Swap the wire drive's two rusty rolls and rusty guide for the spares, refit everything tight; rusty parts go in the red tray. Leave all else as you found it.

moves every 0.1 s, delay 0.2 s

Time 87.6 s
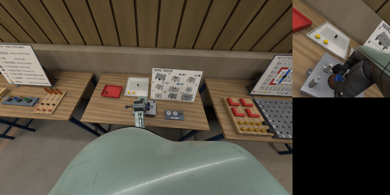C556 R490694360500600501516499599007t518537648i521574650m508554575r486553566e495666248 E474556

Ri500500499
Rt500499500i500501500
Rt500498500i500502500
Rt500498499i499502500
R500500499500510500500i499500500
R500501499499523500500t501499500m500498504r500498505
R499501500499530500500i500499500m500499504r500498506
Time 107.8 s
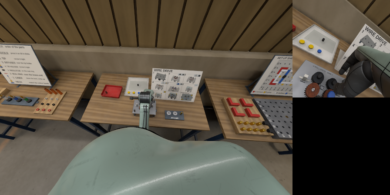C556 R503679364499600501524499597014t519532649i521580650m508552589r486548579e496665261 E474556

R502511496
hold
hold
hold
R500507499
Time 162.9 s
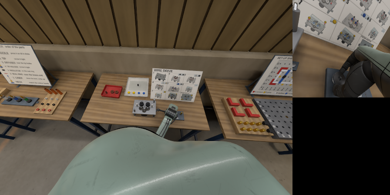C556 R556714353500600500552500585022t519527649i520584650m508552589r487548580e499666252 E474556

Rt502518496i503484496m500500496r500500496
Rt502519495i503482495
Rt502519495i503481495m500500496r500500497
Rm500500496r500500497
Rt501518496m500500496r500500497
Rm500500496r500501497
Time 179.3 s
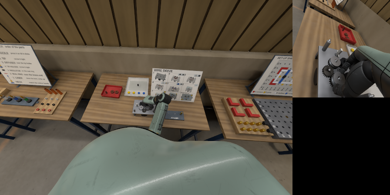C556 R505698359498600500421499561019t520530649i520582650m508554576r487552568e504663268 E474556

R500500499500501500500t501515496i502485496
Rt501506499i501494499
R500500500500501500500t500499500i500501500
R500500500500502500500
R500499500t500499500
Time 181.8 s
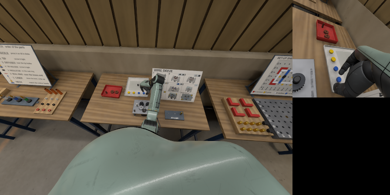C556 R498690399499600498429501571014t519532648i521579650m508553590r487548579e507651300 E474556

R496527522502503500500
R498523511
R500515504
hold
hold
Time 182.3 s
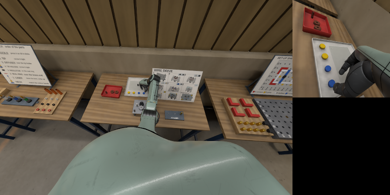C556 R495704414500600499432501574015t519532648i520580650m508553590r487548579e506642311 E474556

R500501500
hold
hold
R500506500
R500513499
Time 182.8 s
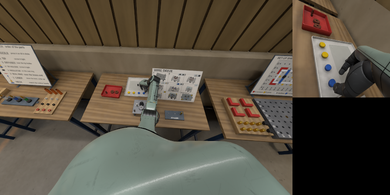C556 R495705415500600500433500574015t519532648i520580650m508553590r487548579e506643311 E474556

R500518499
R500521500
R500518500
R500513500
R500507500
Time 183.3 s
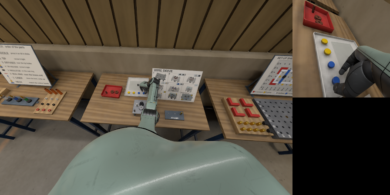C556 R495713415500600500433500574015t519532648i520580650m508553590r487548579e506642312 E474556

hold
hold
Ri500499500
Rt500504500i501495500
hold
Rt500504500i500495500
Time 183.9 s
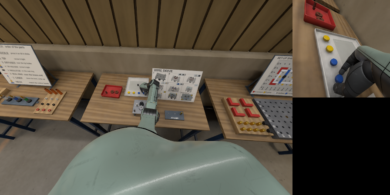C556 R495717415500600500433500574015t519532648i520580650m508553590r487548579e506641313 E474556

R500500500t500501500
Rt500503499i500495499m500500499
Rt501509498i502491497m500500496r500500497
Rt501513496i502487495r500500496
Ri502488496m500500496
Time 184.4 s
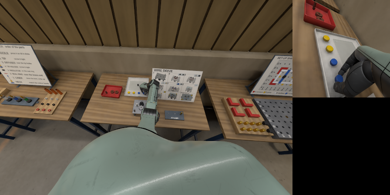C556 R495717415500600500433500574009t520535649i521575650m508553590r487548579e506641313 E474556

Rt501514496i502488496m500500496r500500497
Ri502488497m500500496r500500497
Rm500500496r500500497
Rm500500496r500500497
Rt502513497m500500496r500501497
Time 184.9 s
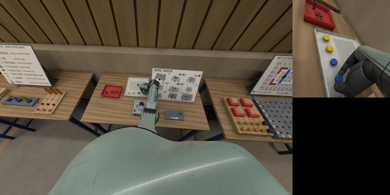C556 R495717415500600500433500574008t519536648i522574650m508553583r487549574e506641313 E474556

R500493500
R500485500m500501497r500501497
R501475494500499500500
R502467486500497500500
R504465476500495500500m500500499r499502499
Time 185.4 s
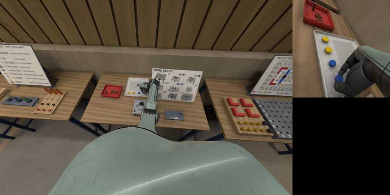C556 R495713415500600500433500574008t519537648i521574650m508553578r487550570e506642312 E474556

R505467469499494500500
R506470464499493500500
R507471460499492500500
R508473457498492500500
R507474456498493500500
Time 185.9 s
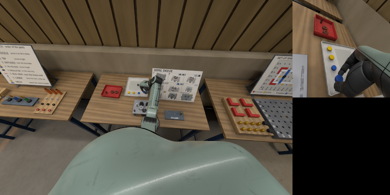C556 R498695401500600502426499568008t519537648i521574650m508554576r486552568e506650300 E474556

R508476455498493501500
R508479453498493501500
R508485452498493500500
R508492450498492500500
R507505459498493500500
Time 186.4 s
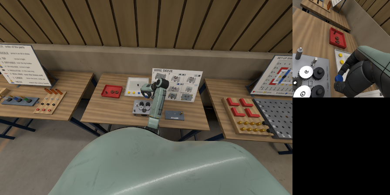C556 R502681377500600502418499557008t519537648i521574650m508554576r486552568e507657287 E474556

R505521475498495500500
R502528488498497500500
R500524496
R500513500
R500505500
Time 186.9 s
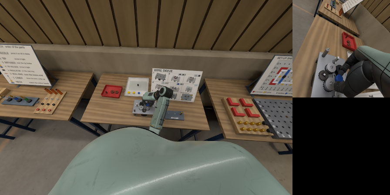C556 R505686359500600501413500549008t519537648i521574650m508554576r486552568e506662274 E474556

hold
hold
R500503500500487500500
R499507500500477500500
R500509500500482500500
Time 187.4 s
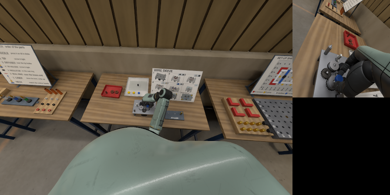C556 R505690359500600500413500548008t519537648i521574650m508554576r486552568e506662273 E474556

R500509500500494500500
R500505500500510500500
R500501499500523500500
R500501499500534500500
R500501500500542500500t504513497
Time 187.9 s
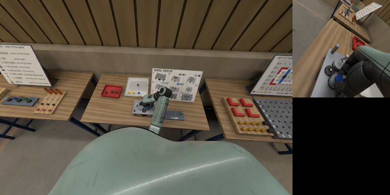C556 R505694359500600500406500533008t519537648i522574650m508554576r486552568e506661276 E474556

R500500500501542500500
R500500499501539500500
R500501499501537500500
R500501499501535499500
R500500499500533499500
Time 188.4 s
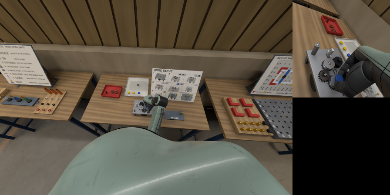C556 R505694359500600500450500587008t520537648i521574650m508554576r486552568e499665259 E474556

R499501499500531500500
R500501499501531500500
R500500499500531499500
R499499500500531499500
R499499500500532499500
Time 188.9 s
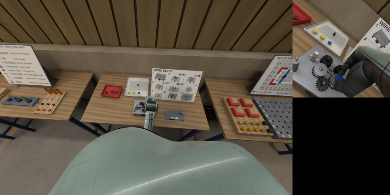C556 R505694359499600500516500599008t520537648i521575650m508554576r486552568e496666248 E474556

R500499499500533500500
R500498499500532500500
R499498500500521499500
R499498500500508499500
hold
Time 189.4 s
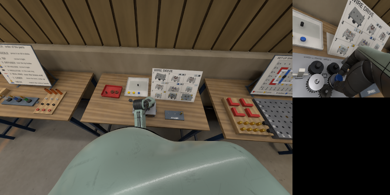C556 R505694359500600501568500573008t521537648i521575650m508554576r486552568e495666253 E474556

hold
R500500500500500500500
hold
R500499499
hold
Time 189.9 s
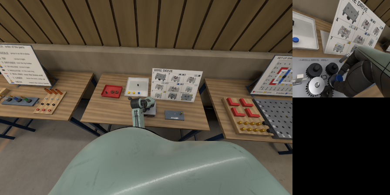C556 R505694359500600501571499571008t521537648i521574650m508554576r486552568e495666253 E474556

R500500500t501512496i502486495
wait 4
Rt501506498i501493498
Rt500501500i500501500
Rt500499500
hold
Rt500499500i500500499
Rt500499500
R500499500500492500500i500501500
R500499500499478500500
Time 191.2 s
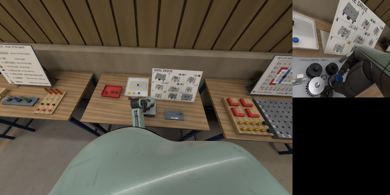C556 R505694359500600501571499571011t520535648i521576650m508554576r486552568e495666253 E474556

R500499499499470500500
R500499500500468500500i500499500
R500500500501468501500i499500500m500500501r500499501
R500500500501469501500
R500500500500469500500
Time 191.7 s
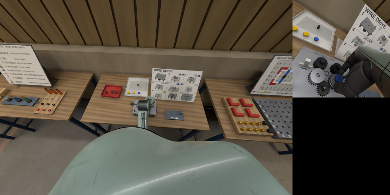C556 R505694359501600499532500595012t520534648i521577650m508554576r486552568e496666249 E474556

R500500500500469500500
R500500500500469501500
R500500500500467501500m500500502r500500502
R501500501500465500500
R501500501500463500500m500499505r500499504
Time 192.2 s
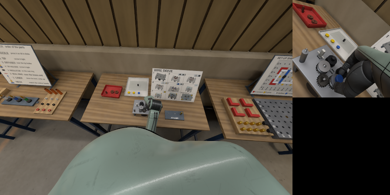C556 R505694359500600500472500596012t520534648i521578650m508554577r486551569e497666252 E474556

R500500500499461500500i500501500m500499506r500499506
R502500496499472501500m500501505r500499506
R506501490499488501500m500501504r501499505
R507501492m500500503r501499503
R507501500t499499500m500500503r500499502
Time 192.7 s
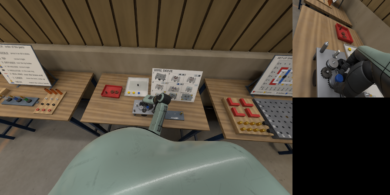C556 R506694358500600501423499564013t520534648i520580650m508553584r486549576e503664265 E474556

R509501505i501492499m500500502
R511501506i501490499m500500502
R501501511i501488498
R483501518i501488498m500499502
R479500513i500492498
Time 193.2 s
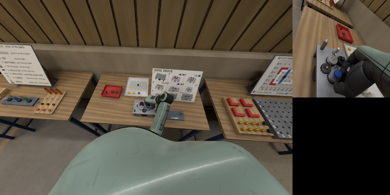C556 R509694359499600501422499563015t519534648i520584651m508553587r486548579e505663268 E474556

R487500499i499501500
R493500491t502505500i499504501
R492501489t505507500i499505501
R490501490t508508500
R488501492t509511499
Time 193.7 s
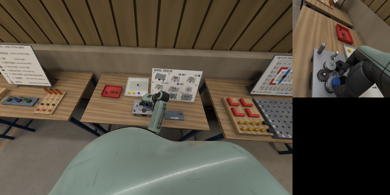C556 R503694362500600501422500563018t513528649i521577650m508552589r486548579e503663269 E474556

R498501488t509513498
R516501482t505513498
R521500487t500505499
R513500501t497497500r500500501
R507500509t496495501
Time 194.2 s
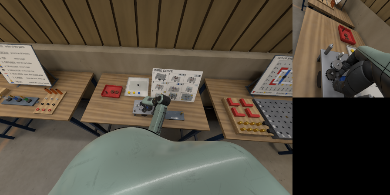C556 R505694354500600501423500563008t524538648i520579650m508552589r486548579e502664263 E474556

R508500512
R512500511i500494499
R513500508i500492499
R501500511i501489498
R482500517i501489498
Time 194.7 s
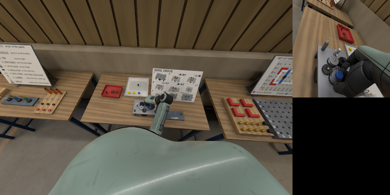C556 R509694358500600500422499563016t520534649i520586651m508552589r486548580e504663267 E474556

R478500512i501492498
R487500500i500501500
R493500492i499504501
R492501489t504507499
R489501490t507508499
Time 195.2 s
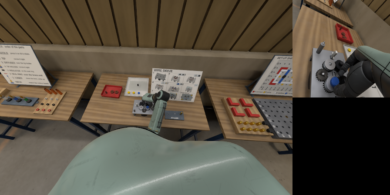C556 R503694362500600500422500563016t515528649i521575649m508552589r486548580e504663270 E474556

R487501492t508510498i500501500
R498501488t508513498
R516501482t505514497
R521500487t501505499
R513500501t498497501
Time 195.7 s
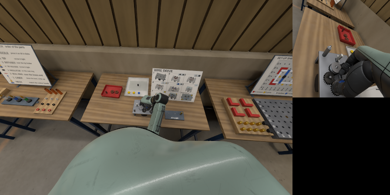C556 R502694356500600500422500563010t522536648i521578650m508552589r486548580e502664265 E474556

R507500509t497495502
R508500512t497496501
R512500511i499495499
R514500508i499493499
R501500511i500490498
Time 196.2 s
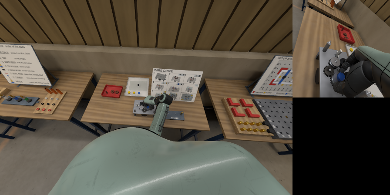C556 R508694357500600500422499563015t520534649i521585651m508552589r486548580e504664266 E474556

R482500517i501489498
R478500513i500493499
R487501500i500501500
R493501491i500503501
R492501489t505507499
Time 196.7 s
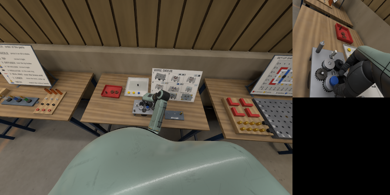C556 R504694364500600500422500563016t517528649i521575649m508552589r486548580e504663271 E474556

R489500490t507508499i499502500
R487501492t508510499
R498501488t508513499
R517500482t505513498
R521500487t501505499
